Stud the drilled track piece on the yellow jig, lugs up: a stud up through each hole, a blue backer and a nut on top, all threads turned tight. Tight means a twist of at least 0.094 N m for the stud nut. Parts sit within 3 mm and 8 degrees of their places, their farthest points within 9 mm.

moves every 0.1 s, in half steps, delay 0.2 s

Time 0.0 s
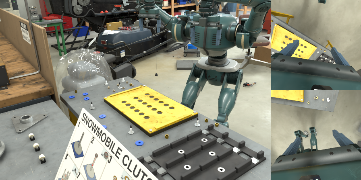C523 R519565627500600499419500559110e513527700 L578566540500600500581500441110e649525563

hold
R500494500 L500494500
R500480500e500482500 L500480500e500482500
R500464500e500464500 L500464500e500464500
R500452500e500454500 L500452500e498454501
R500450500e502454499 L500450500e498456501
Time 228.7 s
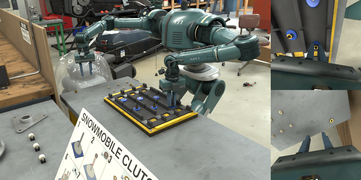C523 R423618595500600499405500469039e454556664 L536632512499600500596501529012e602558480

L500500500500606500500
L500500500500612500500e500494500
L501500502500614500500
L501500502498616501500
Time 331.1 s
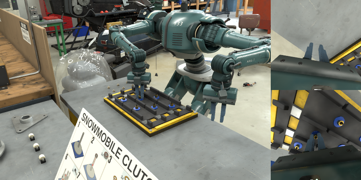C523 R499631537500600500596500473012e470563605 L571618451499600499410500544021e634565492

R500500500500598500500e500498500
R500500500500608500500
R502500499500614500500
R502500499500616500500e499496503
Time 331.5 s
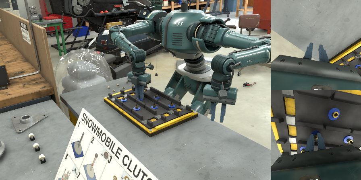C523 R499631537500600500576500435012e470563605 L571618451499600499410500544021e634564492

R502500499500614500500
R502500499500614500500
R502500499500614500500e500498500
R502500499499616498500
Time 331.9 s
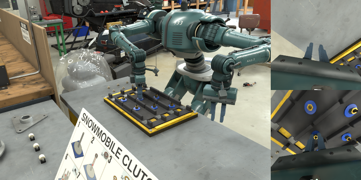C523 R499631537500600500503500400012e470562605 L571618451499600499410500544021e634563492

R502500499499616498500
R502500499500614500500e499496503
R501500497500614500500
R501500497500614500500
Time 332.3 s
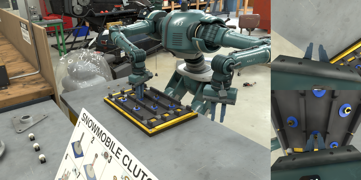C523 R499632537500600500428500431012e470563605 L571618451499600499410500544021e634564492

R501500497499614498500e501496497
R501500497497614499500
R501500497498614501500
R499500498500614500500
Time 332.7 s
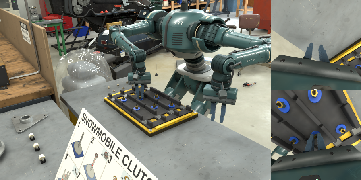C523 R499632537500600500400500507012e470562604 L571618451499600499410500544021e634564492

R499500498500616500500e500494500
R499500498498616501500
R499500498498616501500
R499500498498616501500
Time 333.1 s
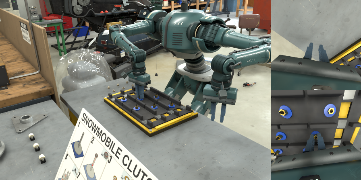C523 R499632537500600500430500571012e471562604 L571618451499600499410500544021e634564492

R499500498500616500500e500496500
R499500498500614500500
R499500498498604501500
R500500500498588501510e498496501
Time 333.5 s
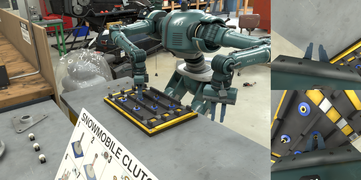C523 R500632537500600500517500599012e471561604 L571618451499600499410500544021e634564492

R500500500500552500507
R500500500500512500500
R500500500500466500500
R500500500500430500500
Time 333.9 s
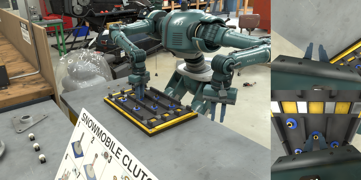C523 R499632537500600500570500571019e471561604 L571618451499600499410500544021e634564492

R498500501500404500500e498498501
R500500500500392500500
R500500500500388500500
R500500500500386500500
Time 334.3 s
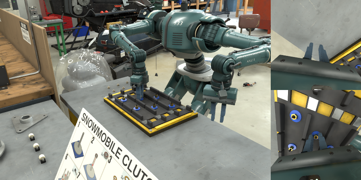C523 R499632537500600500543500590019e471561604 L571618451499600499410500544021e634564492

R500500500500386500500e500498500
R500500500500384500500
R500500500500384500500
R500500500500386500500
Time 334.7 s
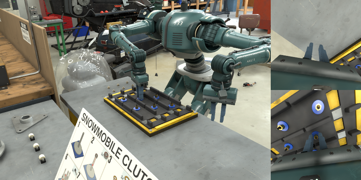C523 R499632537500600500454500589019e470562605 L571618451499600499410500544021e634564492

R500500500500386500500e500498500
R500500500500384500500
R500500500500386500500
R500500500500386500500e500500500
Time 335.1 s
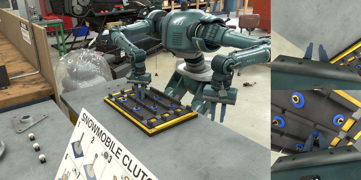C523 R499632537500600500403500526019e470562605 L571618451499600499410500544021e634564492

R500500500500386500500
R500500500500384500500
R500500500500384500500e500500500
R500500500498384501500
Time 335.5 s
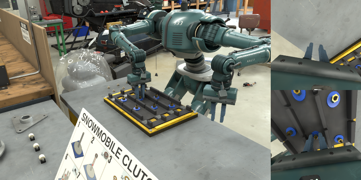C523 R499632537500600500411500455019e470562605 L571618451499600499410500544021e634564492

R500500500498386501500
R500500500500386500500e499498503
R500500500501386502500
R500500500501384502500
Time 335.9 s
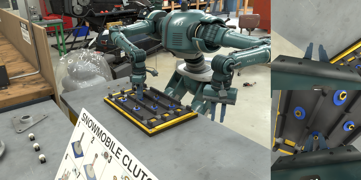C523 R499632537500600499484499401019e470563605 L571618451499600499410500544021e634564492

R500502500500384500500
R500500500499386498500e497498504
R500500500500396500500
R500498500500412500500
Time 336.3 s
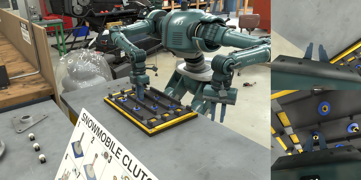C523 R499632537500600500562500422019e470563605 L571618451499600499410500544021e634563492

R500500500500448500500
R500500500500480500500
hold
R500500500500500500487
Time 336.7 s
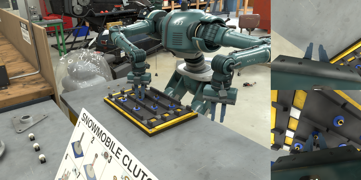C523 R499632537500600500596500472019e470563605 L571618451499600499410500544021e634564492

hold
hold
hold
hold
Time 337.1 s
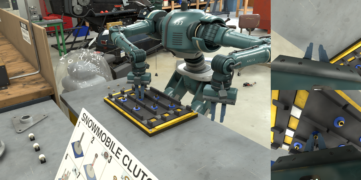C523 R499632537500600500596500473013e470563605 L571618451499600499410500544021e634564492

hold
R500500500500526500500
R500500500500556500500e500496500
R500500500500584500500
R500500500500602500500
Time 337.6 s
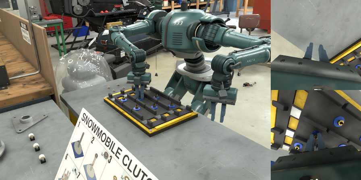C523 R499632537500600500594500467012e470563605 L571618451499600499410500544021e634564492

R500500500500612500500e500496500
R502500499500616500500
R502500499500616500500
R502500499500614500500e499498503
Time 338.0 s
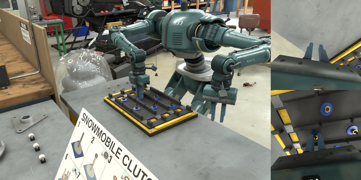C523 R499632537500600500551500414012e470563605 L571618451499600499410500544021e634564492

R502500499499616498500
R502500499500616500500e499496503
R502500499500614500500
R502500499500614500500e499498503
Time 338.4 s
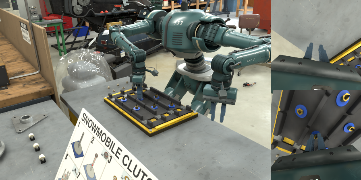C523 R499632537500600500470500405012e470563605 L571618451499600499410500544021e634564492

R502500499499614498500
R501500497499616498500e500496500
R501500497500614500500
R501500497500614500500
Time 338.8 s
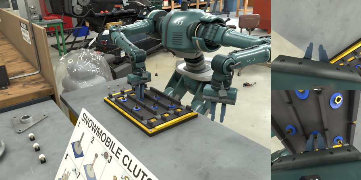C523 R499632537500600500414500449012e470563605 L571618451499600499410500544021e634563492

R499500498498614501500e498498501 Le502500499
R499500498497616499500
R499500498499616498500
R499500498500616500500e500494500
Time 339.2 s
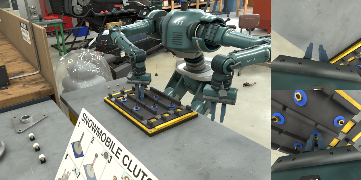C523 R499632537500600500404500529012e471562604 L571618451499600499410500544021e635563492

R499500498500616500500
R499500498500612500500
R499500498500594500500
R499500498500572500500e499496503
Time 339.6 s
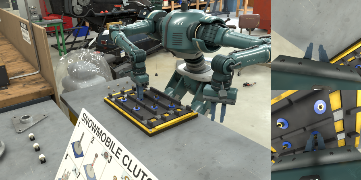C523 R499632537500600500467500594012e471561604 L571618451499600499410500544021e635564492

R500500500500542500500
hold
hold
hold
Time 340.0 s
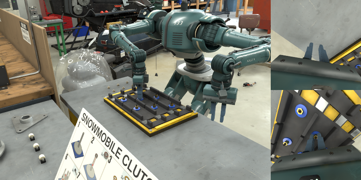C523 R499632537500600500519500598012e471561604 L571618451499600499410500544021e635563492

R500500500500510500500
R500500500500520500500
R500500500500536500500
R500500500500550500500
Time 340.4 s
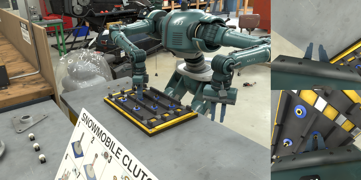C523 R499632537500600500523500597012e471561604 L571618451499600499410500544021e634563492

R500500500500544500500
R500500500500530500500
R500500500500516500500
Re500492500
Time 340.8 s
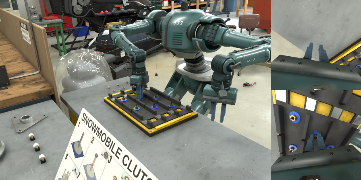C523 R499632537500600500550500587012e471562604 L571618451499600499410500544021e635563492

hold
hold
R500500500500500500510
R500500500500492500507
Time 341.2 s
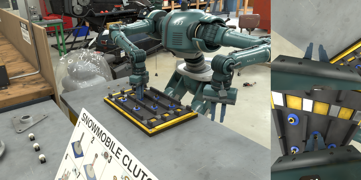C523 R499632537500600500555500583012e471561604 L571618451499600499410500544021e634563492

R500500500500464500500
R500500500500430500500
R500500500500406500500
R500500500500392500500e500498500
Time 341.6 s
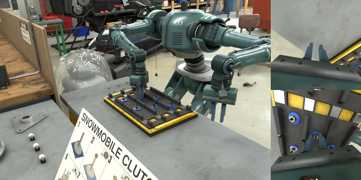C523 R499632537500600500546500589019e471561604 L571618451499600499410500544021e634563492

R500500500500386500500
R500500500500386500500
R500502500500386500500e500500500
R499500498500384500500
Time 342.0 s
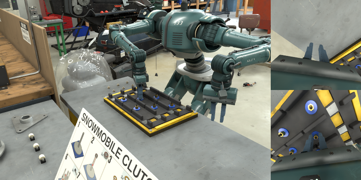C523 R499632537500600500474500596019e471561604 L571618451499600499410500544021e634563492

R500498500500384500500
R500500500500386500500
R500500500500386500500e500500500
R500500500500386500500
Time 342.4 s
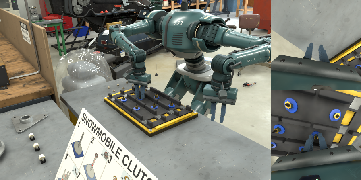C523 R499632537500600500411500545019e470562605 L571618451499600499410500544021e634563492

R500500500500384500500
R500500500500386500500e500498500
R498500501500398500500
R500500500500414500500
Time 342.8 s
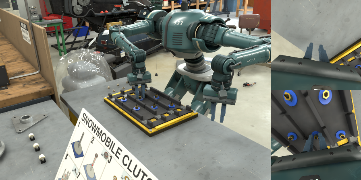C523 R500632537500600500407500464019e470563605 L571618451499600499410500544021e635563492

R500500500500446500500
hold
hold
R500500500500500500487
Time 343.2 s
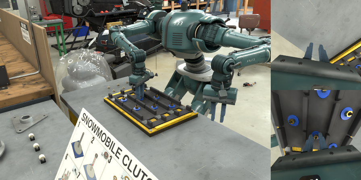C523 R499632537501600500441500419019e470563605 L571618451499600499410500544021e635564492

hold
hold
hold
hold
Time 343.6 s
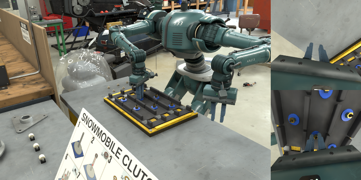C523 R499632537500600500445500416013e470563605 L571618451499600499410500544021e634564492

hold
R500500500498510501500
R500500500498522501500
R500500500500540500500
R500500500500552500500e500494500
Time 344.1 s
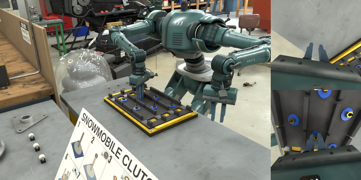C523 R499632537500600500443500418012e470563605 L571618451499600499410500544021e634564492

R500500500500544500500
R500500500500530500500
R500500500500518500500
hold
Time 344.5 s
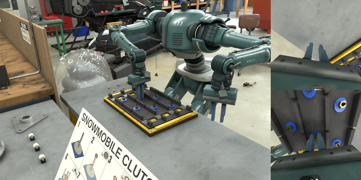C523 R499632537500600499421500439012e470562605 L571618451499600499410500544021e635564492

hold
R500500500500516500500
R500500500500536500500
R500500500500562500500
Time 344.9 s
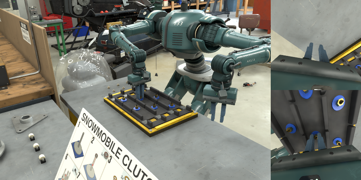C523 R499632537500600499417500444012e470562605 L571618451499600499410500544021e634564492

R500500500500580500500e500496500
R500500500500572500500
R500500500500550500500
R500500500500526500500
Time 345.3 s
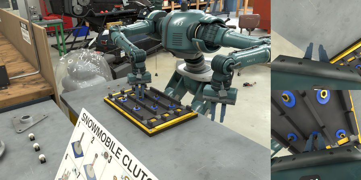C523 R499632537500600500401500485014e470562605 L571618451499600499410500544021e635564492

hold
hold
R500500500500500500510
R500500500500500500507
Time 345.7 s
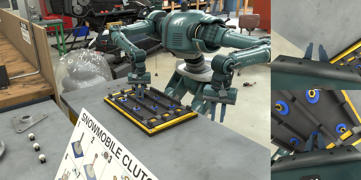C523 R499632537500600500400500501014e470562605 L571618451499600499410500544021e634564492

hold
hold
hold
hold
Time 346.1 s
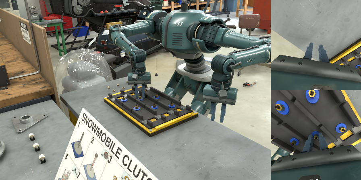C523 R499632537500600500400500501021e470562605 L571618451499600499410500544021e634564492

R500494500
R500484500
R500460500
R498438505500498500540
R491424522500492500540e485452523
R481420543502484499540
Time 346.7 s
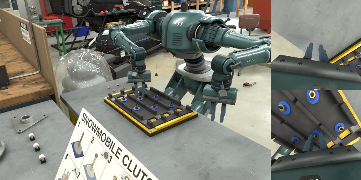C523 R499628537500600500400500501021e470560605 L571618451499600499410500544021e635564492

R471432568502474499537
R465452584499466498500
R465474588499466498500
R468490580502470499500
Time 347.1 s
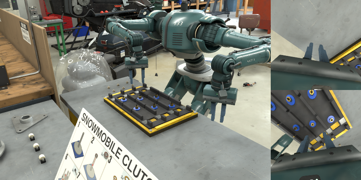C523 R497613543500600500400500493047e465551613 L571618451499600499410500544021e634564492

R478498555503478501500
R487500528500488500500e490496529
R495502512e498492510
Re501494502
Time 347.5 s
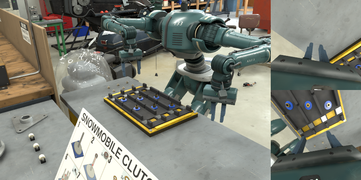C523 R489608561500600499405500469070e457550629 L571618451499600499410500544021e634564492

hold
hold
hold
hold
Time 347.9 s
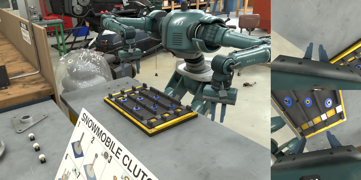C523 R489609563500600499405500467070e457549631 L571618451499600499410500544021e635564492

hold
hold
hold
hold
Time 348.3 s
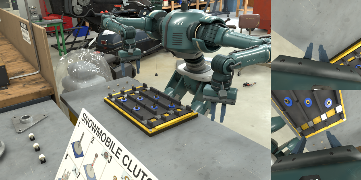C523 R489609563500600499405500467070e457549631 L571618451499600499410500544021e634564492

hold
hold
hold
hold
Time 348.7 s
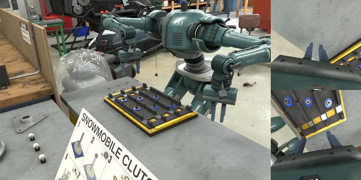C523 R489609563500600499405500467070e457549631 L571618451499600499410500544021e634564492

done
